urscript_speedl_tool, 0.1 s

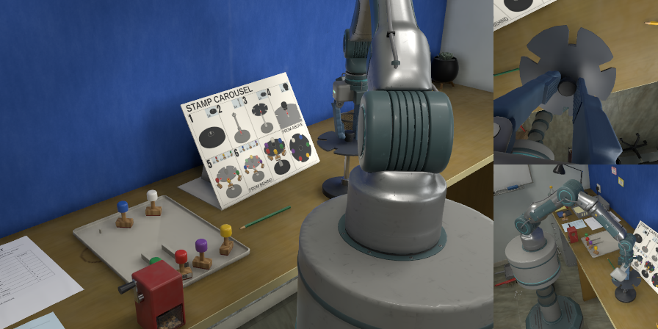R 284 580 1401, 1 100 0, 99 -1 14, 27. Base. Camera 755, -1 43 90, 100 1 0

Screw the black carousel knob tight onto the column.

speedl(in_tool([0.000, 0.000, 0.000, 0.00, 0.00, 0.00]), a=5)
rq_move(141)
set_base([0.000, 0.000, 0.00])
